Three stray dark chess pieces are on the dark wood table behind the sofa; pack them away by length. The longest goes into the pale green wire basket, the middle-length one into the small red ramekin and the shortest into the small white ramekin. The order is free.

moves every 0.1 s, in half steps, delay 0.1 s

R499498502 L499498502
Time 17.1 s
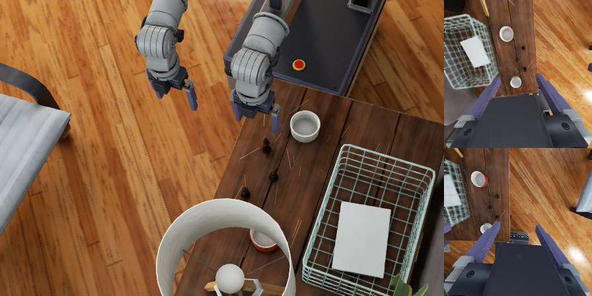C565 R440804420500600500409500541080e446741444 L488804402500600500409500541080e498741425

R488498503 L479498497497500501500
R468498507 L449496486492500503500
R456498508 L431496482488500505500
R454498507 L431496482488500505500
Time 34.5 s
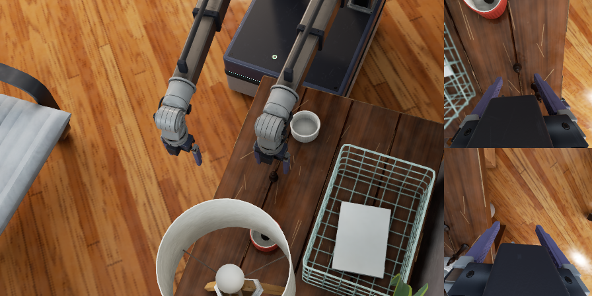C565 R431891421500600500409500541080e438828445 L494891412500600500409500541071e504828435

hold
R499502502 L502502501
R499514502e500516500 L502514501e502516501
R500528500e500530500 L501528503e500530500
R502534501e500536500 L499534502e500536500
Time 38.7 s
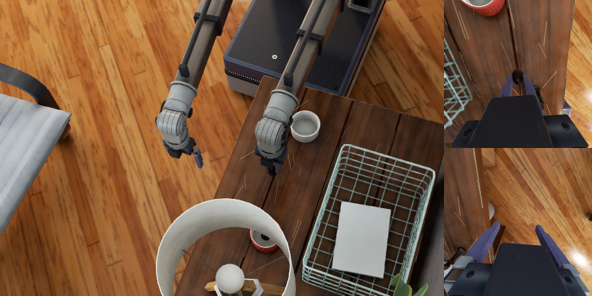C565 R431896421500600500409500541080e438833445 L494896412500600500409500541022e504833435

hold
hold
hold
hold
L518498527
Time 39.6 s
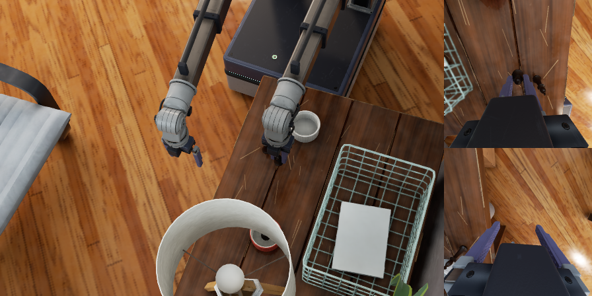C565 R431893421500600500409500541080e438830445 L500893421500600500409500541022e510830444

L556498585
L556498587
L554498582
L546498569
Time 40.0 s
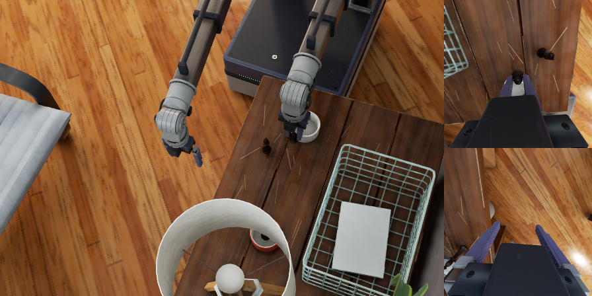C565 R431893421500600500409500541080e438830445 L512893438500600500409500541022e521830462

L535498552
L518498531
L509498513
hold
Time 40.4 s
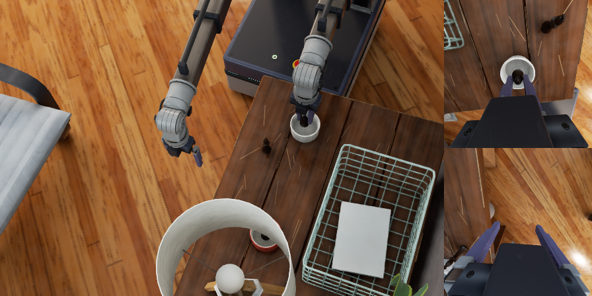C565 R431893421500600500409500541080e438830445 L520893450500600500409500541022e528830473

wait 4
L499498502
hold
hold
hold
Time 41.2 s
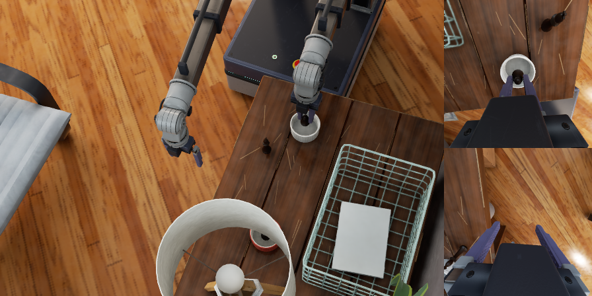C565 R431893421500600500409500541080e438830445 L520893450500600500409500541022e528830474

R499502502 L500502500
R499516502e500518500 L500516500e502518501
R500534500e500534500 L499534502e502534501
R500546500e500546500 L499546502e501546503
R502548501e500548500 L500548500e502548501
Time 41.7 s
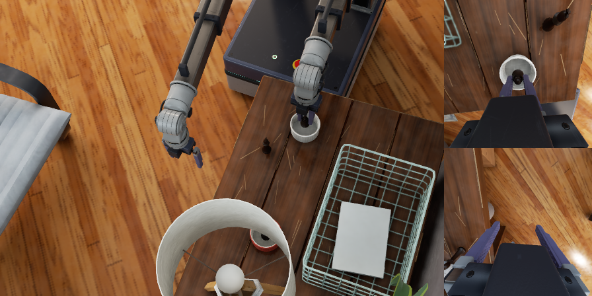C565 R431897421500600500409500541080e438834445 L520897450500600500409500541022e528834474

R502540501e502542501 L500540500e502542501
R500522500e500524500 L502522501e502524501
hold
hold
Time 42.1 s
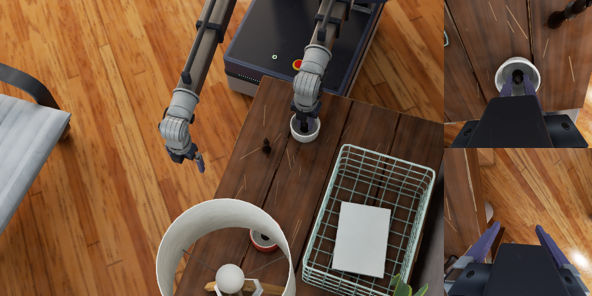C565 R431905421500600500409500541080e438842445 L520905450500600500409500541022e528842474

hold
hold
L499498502500500500513
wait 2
L500498500
hold
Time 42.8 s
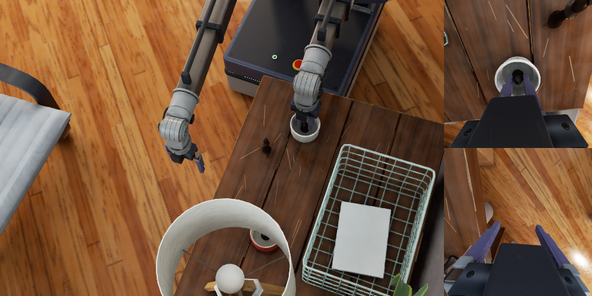C565 R431905421500600500409500541080e438842445 L520905450500600500409500541025e528842474

hold
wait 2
L500496500
R502486501e500490500 L500486500e502490501
R502470501e500472500 L500470500e502472501
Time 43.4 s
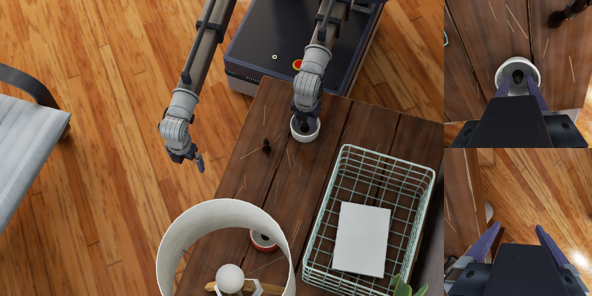C565 R431905421500600500409500541080e438842445 L520905450500600500409500541035e528842474

R499452502e500460500 L500452500e502460501
R499442502e499454502 L499442502e501454503
R499438502e500454500 L499438502e501454503
R500440500e500454500 L499440502e501454503
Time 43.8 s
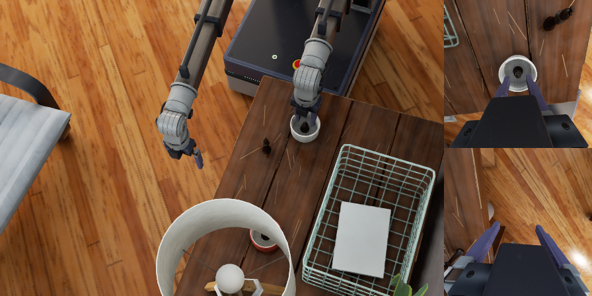C565 R431896421500600500409500541080e438835445 L520896450500600500409500541035e528835473

R500448500e500454500 L500448500e502454501
R500462500e500466500 L500462500e502466501
L502482501
hold
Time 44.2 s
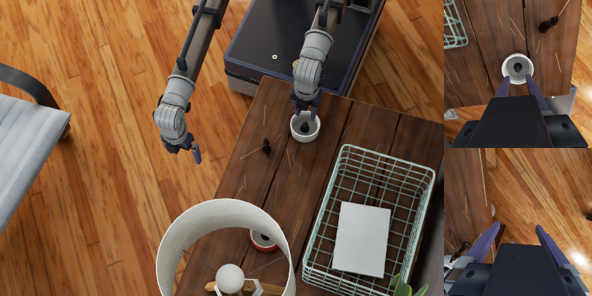C565 R431888421500600500409500541080e438825445 L520888450500600500409500541035e528825474

hold
hold
hold
L473498487500500500535
L446498474
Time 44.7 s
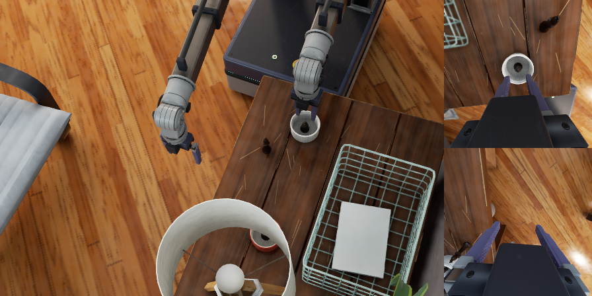C565 R431888421500600500409500541080e438825445 L520888450500600500409500541035e528825474

L425498461
L420498459
L415498456
L418498458
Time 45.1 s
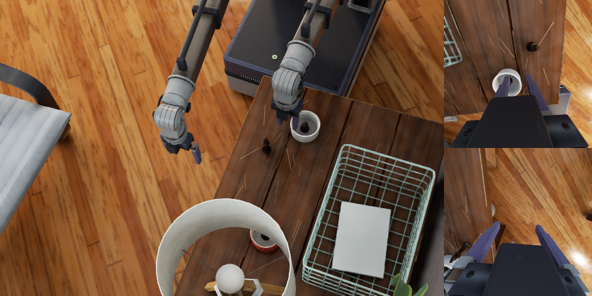C565 R431888421500600500409500541080e438825445 L504888442500600500409500541035e516825466

L431498464
L448498475
L470498488
L487498494
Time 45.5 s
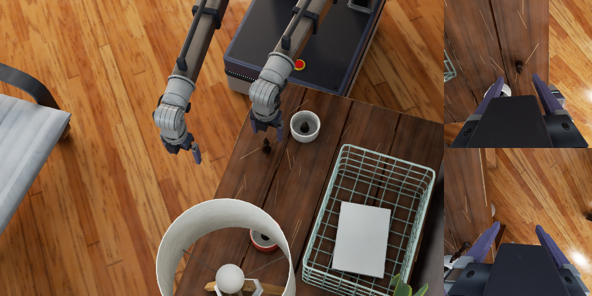C565 R431888421500600500409500541080e438825445 L491888435500600501409500541069e503825457

L498498499
hold
hold
hold
